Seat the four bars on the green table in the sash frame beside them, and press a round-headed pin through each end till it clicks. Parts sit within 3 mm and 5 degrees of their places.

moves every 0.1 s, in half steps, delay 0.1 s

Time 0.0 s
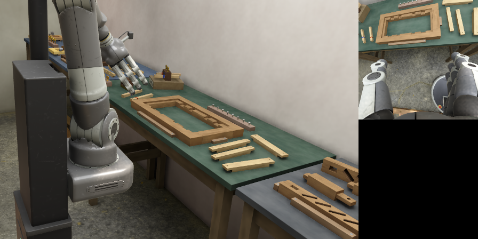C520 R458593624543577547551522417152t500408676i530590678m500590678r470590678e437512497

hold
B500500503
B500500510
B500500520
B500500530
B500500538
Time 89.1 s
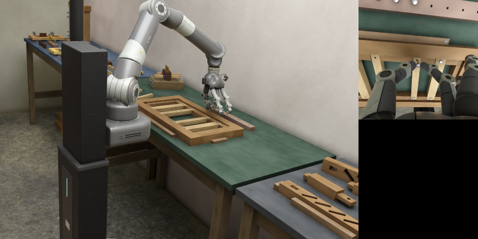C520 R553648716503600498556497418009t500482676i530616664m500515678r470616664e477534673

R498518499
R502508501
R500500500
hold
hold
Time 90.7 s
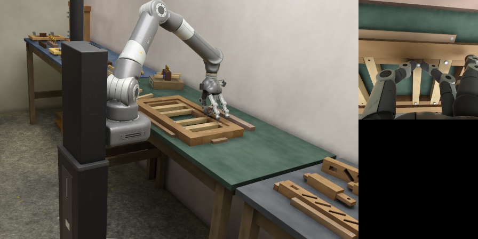C520 R552655716502600497555496417009t500482676i530616664m500515678r470616664e477536675

R500510500t500515494i500494504m500477490r500493505
R500512500i500492505m500478490r500492505
R500512500t500514494i500492505r500492505
R500510500i500492505r500492505
Ri500492505r500492505
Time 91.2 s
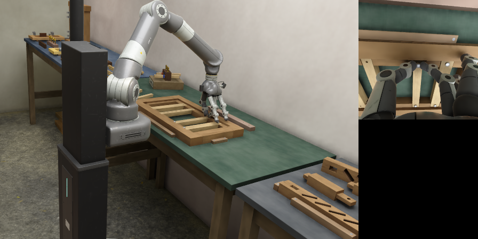C520 R552657716503600497555496417006t500484675i530607670m500514677r470606670e477537676

Ri500492504r500493504
hold
Rt500510496i500498501m500483493r500499500
R500502500t500503499i500501500m500494498r500501499
R500496500t500499500m500501500r500503499
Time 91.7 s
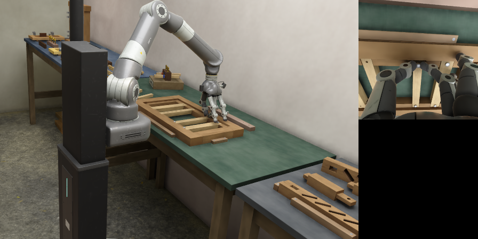C520 R552657716503600497555496417007t500484675i530599674m500514678r470599675e477537676

R501480498t500498500i500502499m500502500
R502464494498500499500t500497500m500503500
R509470486495500496500i500503498r500501499
R514490480494500498500t500497500i500513492m500503500r500510493
R511504486496500499500i500516489r500513492
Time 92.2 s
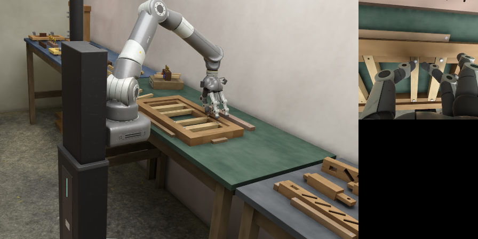C520 R554651714504600495555493417013t500481675i530603673m500518678r470602673e476535674

R504512495i500516489r500515490
R498516499t500499500i500512491r500513490
R497518500
R498520499t500499501i500503497r500506495
R500526497t500497501
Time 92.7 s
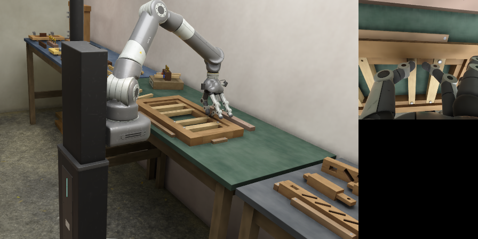C520 R555654713504600494555492417015t500481674i530623658m500519678r470621660e477536675

R501530498t500496502i500501499
R501534496t500496503i500505496
R502524494t500496503i500505496
Ri500502498
Rt500494504
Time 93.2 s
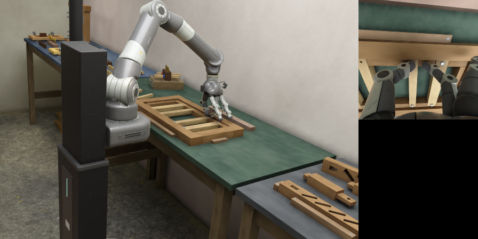C520 R554657713504600495555494417015t500481674i530625657m500519678r470624658e478537676

Ri500501499
R504522493t500493504
R502512494t500493504
R505496497t500493504
R517476511496494499500
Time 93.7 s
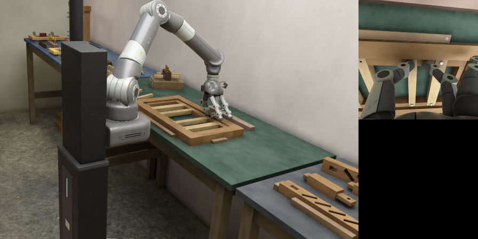C520 R555656713504600495555494417018t500478676i530623659m500519678r470624658e478537676

R530458532498486499500
R548466552502476501500t500502499
R565488566503470503500t500504498r500500499
R571502571503468503500
R571502571505468504500r500501499
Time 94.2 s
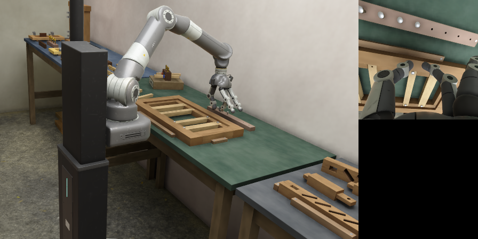C520 R567650725504600496571494429019t500476677i530623659m500519678r470623658e485542678

R567502567505470504500
R559506558504474501500
R538516539504482501500
R517520517
R506514502503498500500
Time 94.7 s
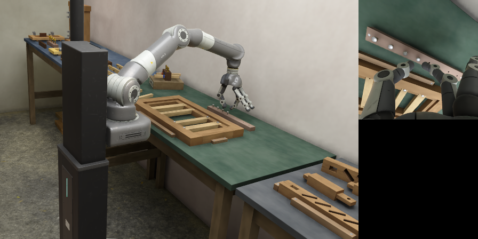C520 R581652740501600498585498447018t500478676i530623659m500519678r470625657e502561683

hold
R500498500
hold
hold
R500500500
R500504500
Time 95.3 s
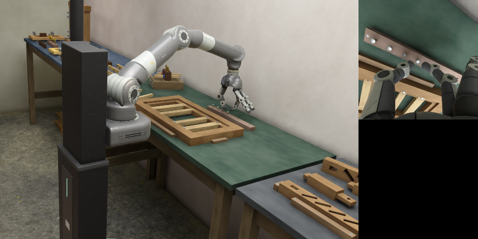C520 R582653740502600499585498448018t500478676i530623659m500519678r470625657e503562683

R500510500
R500516500
R500516500
R501516498
R501514498
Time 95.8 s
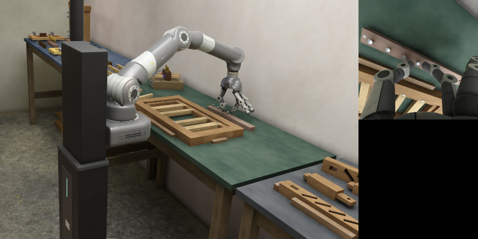C520 R582656740502600499585498448018t500478676i530623659m500519678r470625657e504563683

R500510500
hold
hold
Rt500506499m500496500
hold
Rt500506499m500495500
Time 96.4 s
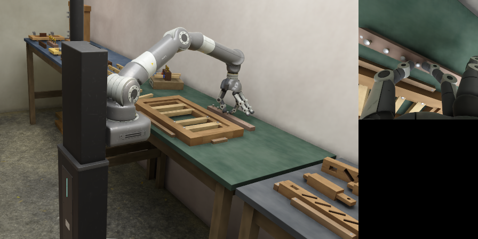C520 R582658740502600499585498448014t500480676i530623659m500517678r470625657e504564684

Rt500505500m500495500
Rt500501500m500499500
Ri500499500m500497498r500497503
Ri500498501r500495504
Rt500503499i500498501m500495499
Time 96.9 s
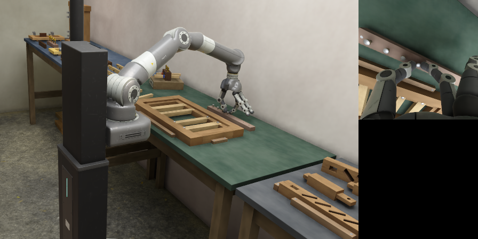C520 R582658740502600499585498448009t500482676i530621661m500515678r470623658e504564684

Ri500501499
Rm500497500r500496503
hold
hold
R500488500
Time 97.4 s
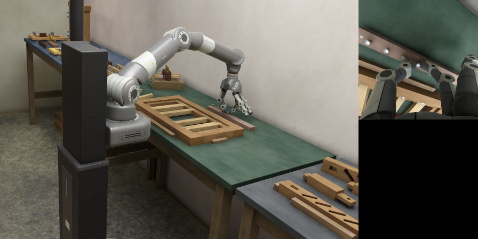C520 R582658740502600499585498448009t500483676i530616665m500515679r470617663e504564684

R500472500
R498452499
R490442497500502500500
R455458489500506500500
R417484479497510500500m500496498r500499501
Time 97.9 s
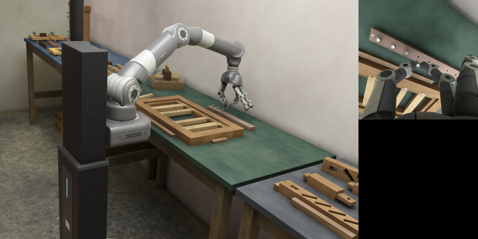C520 R580647739502600500584498446009t500483676i530616665m500515679r470616664e502560682

R399496475498514499500
R398498474498514499500
R399500472497514500500
R398500473499514502500e426450481
R398500474499514502500
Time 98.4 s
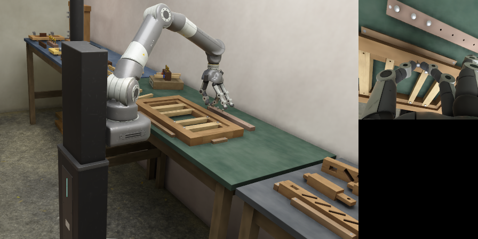C520 R552647732502600499577497436008t500483676i530616665m500515678r470615665e481540678

R398500474497514500500
R398500474497514500500
R398500474497514500500
R399498475497512500500
R399498475497512500500
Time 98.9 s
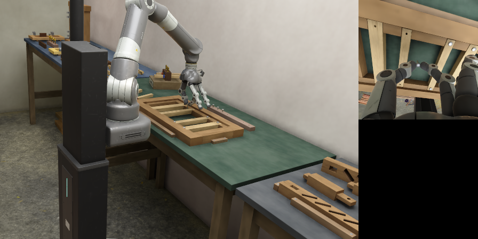C520 R523647725503600498567497426008t500483676i530616665m500515678r470615665e463528668

R398500474499514502500
R398500474500514500500
R404502476498512499500
R412504478497512500500
R445516486499508502500
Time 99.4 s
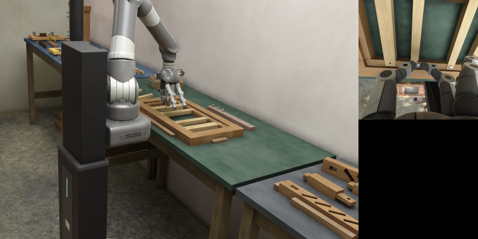C520 R496647718503600497557496418008t500483676i530616665m500515678r470615665e450519655

R479524494
R496520499499500502500
hold
hold
hold
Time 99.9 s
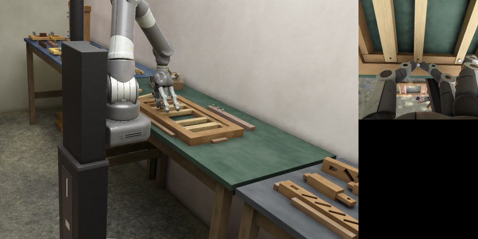C520 R490651717502600497555496417008t500483676i530616665m500515678r470615665e447519654

hold
hold
R501508498
R504516498
R503516500
R502512501
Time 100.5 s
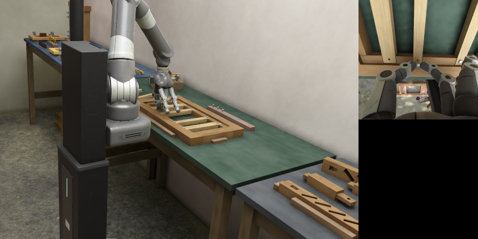C520 R491653716502600497555496417008t500483676i530616665m500515678r470615665e448520656

R499506502
hold
R500500500
hold
Rt500504499m500494498r500501499
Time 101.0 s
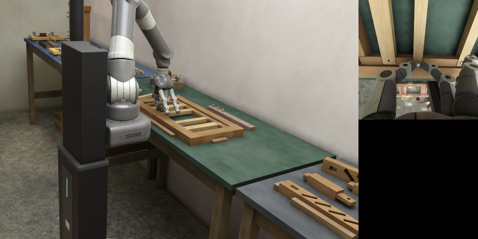C520 R491654717502600497555496417008t500483676i530616665m500515678r470615665e448520657

R500504500t500508497i500503498m500487495r500498501
R498508499t500514494i500499500m500479491r500495504
R500510500t500515493i500497502m500476489r500492505
R500510500i500493505r500492505
R500512500i500492505r500492505
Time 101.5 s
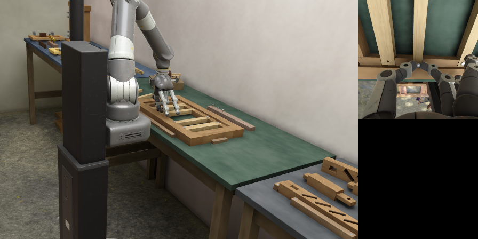C520 R491656717502600497555496417006t500485675i530614666m500514678r470609669e448521658

R500510500i500492505r500492505
R500506500i500492505r500492504
R497504500i500492505
Rr500496502
Rr500496502
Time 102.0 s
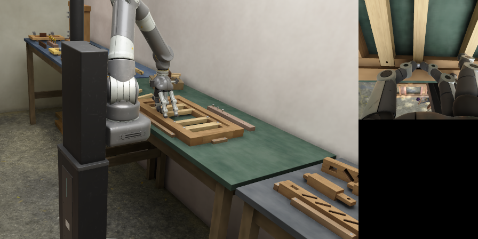C520 R491657717502600497555496417006t500485675i530602674m500514678r470598675e448521659

Rt500510496i500499500m500482492r500497501
R500502500t500504499i500501499m500494498r500499500
R500496500t500499500i500502499m500501500r500502499
R501482498t500498500m500502500
R505468494498500499500t500497500m500503500
R511474486497500497500t500496500i500504498m500504500r500505497
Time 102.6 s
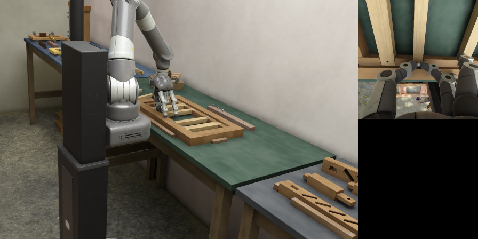C520 R491655717502600496555496417008t500484675i530601674m500515678r470598675e448521657

R515490479494500498500t500496500i500513491r500515491
R511504486t500497500i500513491r500519488
R504510495498500499500i500513491r500518488
R498516499i500512491r500511492
R498518499t500499500i500509493r500507494
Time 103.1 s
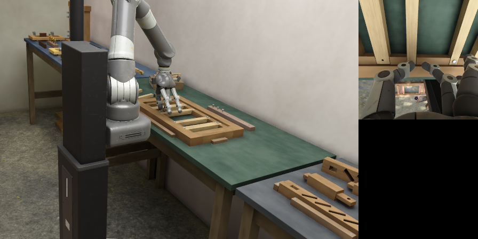C520 R493653713504600494555492417016t500479676i530615665m500519678r470616664e448520656

R501520498r500504496
R501524498t500498501
R501528496t500497502
R501526496r500501500
R502524494
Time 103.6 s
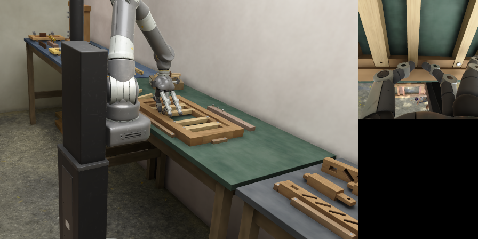C520 R493656714504600494555493417016t500480674i530623659m500519678r470624657e448521658

Rt500496503
Rt500495504
Rt500494504
R504520493t500493504
R504508493t500493505
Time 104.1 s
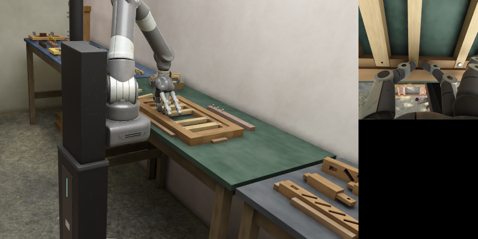C520 R493657714503600496555495417014t500481674i530623659m500519678r470624657e448521658

R508492494t500492505
R526472506496496499500
R548458521498492499500
R572470532500490500500t500502498
R589490539500488500500t500504497i500502498
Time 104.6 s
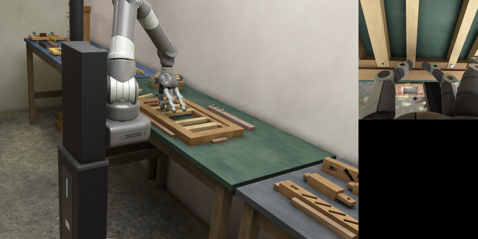C520 R499651715504600494558493419022t500474679i530623659m500519678r470624658e450521657

R598500544502486501500r500500499
R598500544502484501500
R599500540503484500500r500502498
R598500541504486501500i500503497r500503497
R597500543504486501500r500503497
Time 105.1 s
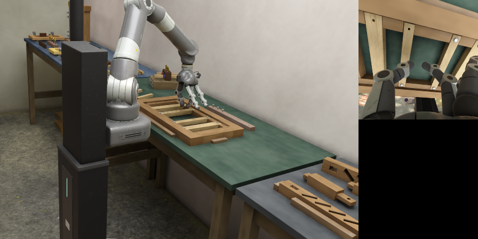C520 R525650727504600495569494427018t500478676i530623659m500519678r470621661e462529671

R598500541503486500500r500505496
R596500540502486501500r500503497
R598500541503486503500
R600500542504486501500r500504496
R598500541503486500500
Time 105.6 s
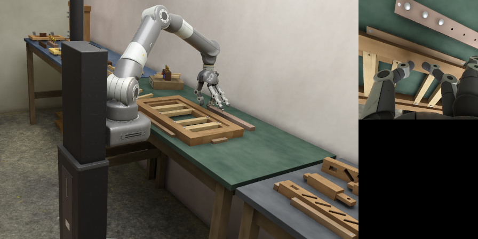C520 R552650739502600497578496438018t500478676i530622659m500519678r470620661e481544681

R591502538503486500500r500505496
R582504536504488501500r500505496
R556512523503492500500
R527522511r500501499
R505516507r500501499
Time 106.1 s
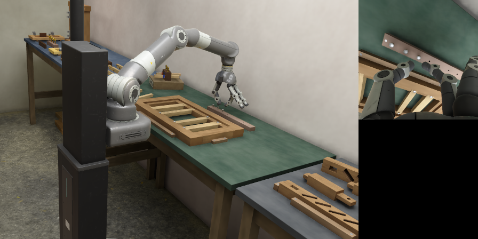C520 R575651748501600498585498447018t500478676i530622659m500519678r470624658e501564686

hold
R500498500
hold
hold
R500510500
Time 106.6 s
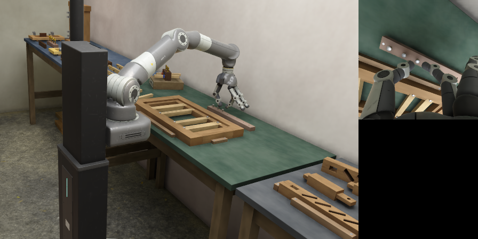C520 R576653749501600499585498447018t500478676i530622659m500519678r470623658e502565686

R498520499
R498524499
R500520500
hold
hold
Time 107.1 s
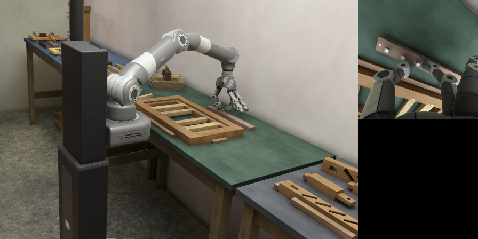C520 R576658749501600499585498447018t500478676i530622659m500519678r470623658e502567687

R500500500
Rt500505500i500502498m500495500
hold
Rt500505500m500495500
Rt500505500m500495500
Rt500502499m500497498r500501499
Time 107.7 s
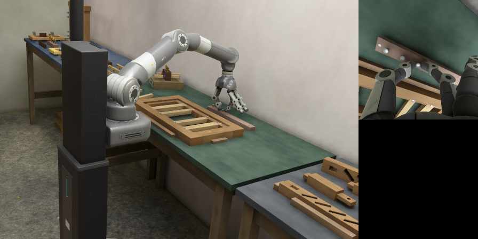C520 R576658749502600499585498447010t500482676i530621660m500516678r470623658e502567687

Ri500501499m500496498r500499501
Ri500499500r500498502
Rm500497499r500498502
Ri500500499
hold
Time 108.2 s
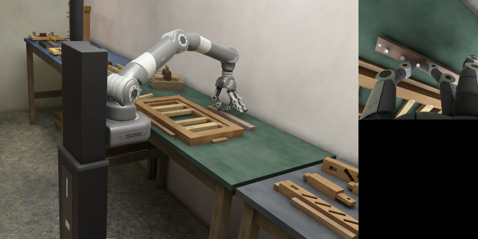C520 R576658749502600499585498447009t500482676i530617664m500515678r470621660e502567687

hold
R500488500
R500472500
R500454500
R493446499
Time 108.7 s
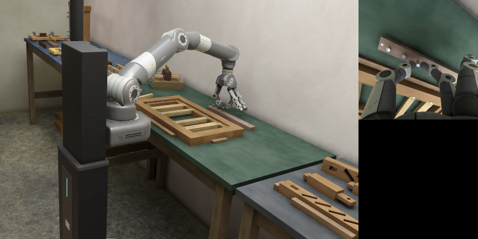C520 R576654749502600499585498447009t500482676i530614666m500515678r470620661e502566686

R460458496500510500500
R422480491500522500500e426436502
R401492492498528499500e413436502
R398498492498530499500e417442497
R401500489498530499500
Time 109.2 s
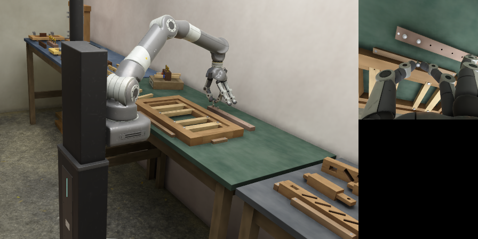C520 R558646747502600499575498434009t500482676i530614666m500515678r470620661e488552685

R402500487497528500500
R407502491497526500500
R420508494497524500500
R453518495497514500500
R483524499
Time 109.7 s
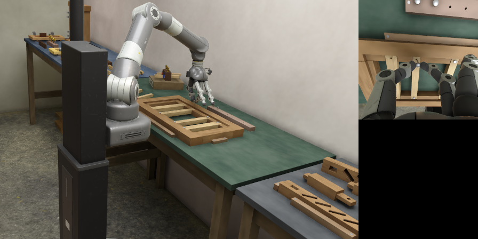C520 R534648745502600497556497417009t500482676i530614666m500515678r470620661e469541683

R500518500
hold
hold
hold
hold
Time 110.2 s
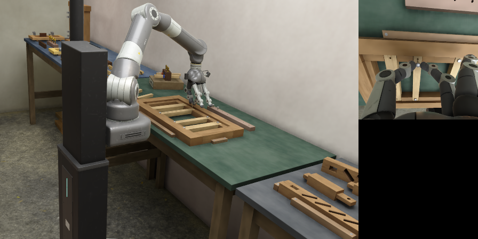C520 R533651745502600497555496417009t500482676i530614666m500515678r470620661e468542684

hold
R501500498
R503500500
hold
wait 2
R498506499
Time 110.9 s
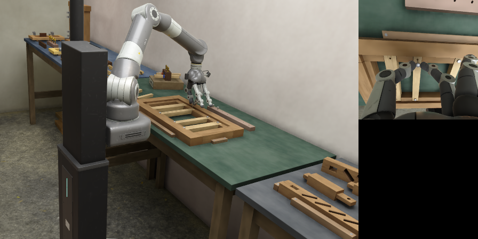C520 R534651745502600497556496417009t500482676i530614666m500515678r470620661e468542684

R498514499
R500516500
R500514500
hold
hold
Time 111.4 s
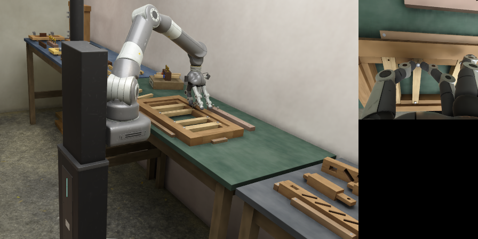C520 R534654745502600497556496417009t500482676i530614666m500515678r470620661e468543685

hold
hold
R500504500t500503499m500495498
R500508500t500508497i500504497m500488495r500499501
R500510500t500513495i500502499m500481492r500496503
R501510498t500515494i500498501m500478490r500493505
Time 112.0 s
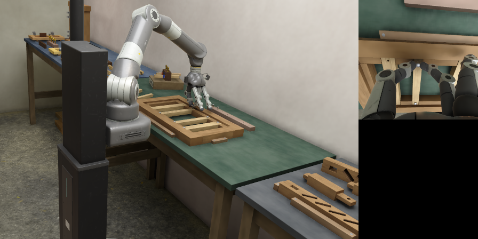C520 R534655745502600497556496417007t500483675i530615665m500514677r470619662e468543685

R501512498i500495504r500493506
R501512498i500493505r500492505
Ri500492505r500492505
Ri500495503r500496502
Ri500497502
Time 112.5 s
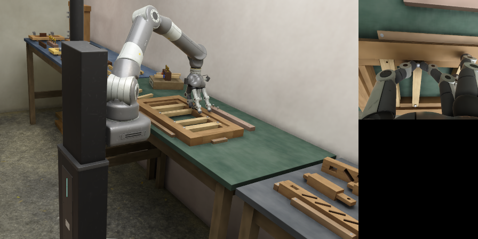C520 R534657745502600497556496417006t500484675i530607671m500513677r470603673e468544685

Ri500496502
Rt500510496i500497502m500484493r500505497
R500500500t500504499i500499500m500494498r500502499
R501496498t500499500i500503498m500501500r500500501
R503480497t500498500m500502500
R503468493498502499500t500497500i500502499m500503500r500499500
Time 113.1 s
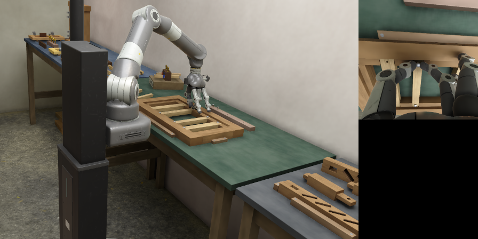C520 R534657745502600497556496417008t500483676i530604672m500515678r470603674e468544685

R509474486497502497500i500503498m500503500r500501500
R512492482495500496500t500497500i500510493m500503500r500512492
R509504486i500514490m500502500r500515490
R502510494498500499500i500513490m500502500r500516488
R500514500t500499500i500509493r500512491
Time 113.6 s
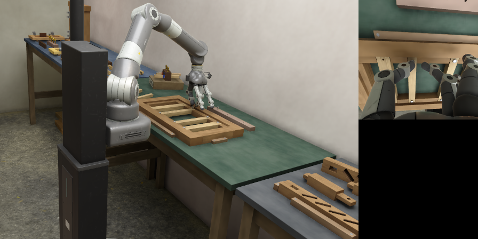C520 R536652741504600494555493417015t500479676i530614665m500518678r470610668e468542684

R499518502i500505495r500509493
R501520498
R501524496t500498501
R501530496t500497502
R503532497t500497502i500503498
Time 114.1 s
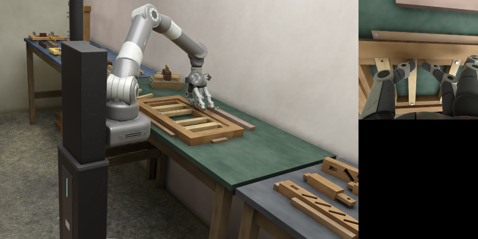C520 R535655742504600495555493417016t500480674i530619662m500519678r470622659e468543685

R504524495t500497502
Rt500496503i500505496
Rt500495503
Ri500502498
Rt500494504
Rt500493504i500502498
